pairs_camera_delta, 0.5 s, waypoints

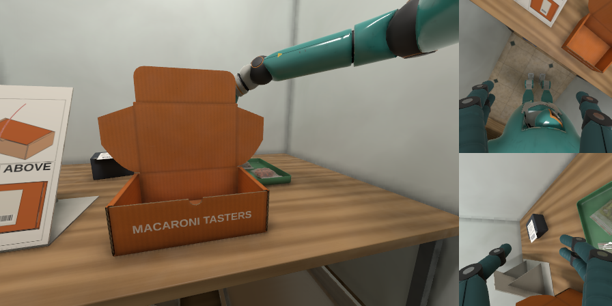R -108 -126 578, -83 40 38, 50 84 21, 77, tips 0 -48 146, 12 47 147, -12 47 147. L -202 -174 25, 0 98 20, 72 -14 68, 126, tips 0 75 145, 12 -74 147, -12 -74 147. Base. Head -44 11. Camera 205, 0 -98 -20

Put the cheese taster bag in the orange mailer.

R: position x=+38 y=+55 z=+3 rotation rx=+6.0 ry=-1.6 rz=-25.4 grip=+1 thumb thumb_x=+0 thumb_y=+0 thumb_z=+0 index index_x=+0 index_y=+0 index_z=+0 middle middle_x=+0 middle_y=+0 middle_z=+0 | L: position x=+0 y=+0 z=+0 | base forward=+0 left=+0 turn_left=+0.0 | head pan=+0.1 tilt=+0.0
